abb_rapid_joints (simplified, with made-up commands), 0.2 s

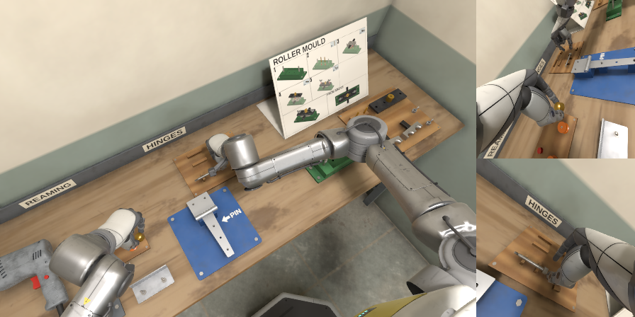R joints 64 36 -70 105 35 -84 84, 688 -54 70, 0 0 -100, 100 -5 0, 15, tips 15 29 134, 17 72 135, 7 47 81, -11 43 72. L joints 58 81 -62 126 77 -46 15, 581 260 137, 0 0 -100, -67 74 0, 7, tips 16 -35 135, 16 -68 136, 7 -48 73, -11 -45 64. Torso joints 722. Camera 252 183 935, 41 -30 -86, -57 -82 2
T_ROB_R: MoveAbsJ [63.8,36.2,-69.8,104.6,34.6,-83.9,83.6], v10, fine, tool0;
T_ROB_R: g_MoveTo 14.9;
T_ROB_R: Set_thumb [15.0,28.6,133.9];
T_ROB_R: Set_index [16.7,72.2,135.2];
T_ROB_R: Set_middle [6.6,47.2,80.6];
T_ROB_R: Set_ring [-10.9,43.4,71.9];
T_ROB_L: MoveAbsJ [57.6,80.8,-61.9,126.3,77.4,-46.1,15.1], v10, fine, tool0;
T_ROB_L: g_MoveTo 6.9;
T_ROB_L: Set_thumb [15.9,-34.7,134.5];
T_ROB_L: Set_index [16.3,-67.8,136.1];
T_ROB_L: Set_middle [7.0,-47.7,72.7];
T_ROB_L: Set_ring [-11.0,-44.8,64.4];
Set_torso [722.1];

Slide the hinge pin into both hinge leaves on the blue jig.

T_ROB_R: MoveAbsJ [62.7,35.8,-70.4,103.9,33.3,-82.9,83.7], v30, fine, tool0;
T_ROB_R: g_MoveTo 15.3;
T_ROB_R: Set_thumb [15.1,28.3,134.0];
T_ROB_R: Set_index [16.4,72.6,135.2];
T_ROB_R: Set_ring [-10.4,43.3,71.7];
T_ROB_L: g_MoveTo 0.0;
T_ROB_L: Set_thumb [17.0,-39.9,133.2];
T_ROB_L: Set_index [16.6,-62.4,134.8];
T_ROB_L: Set_middle [6.9,-47.8,72.9];
T_ROB_L: Set_ring [-11.0,-44.8,64.5];
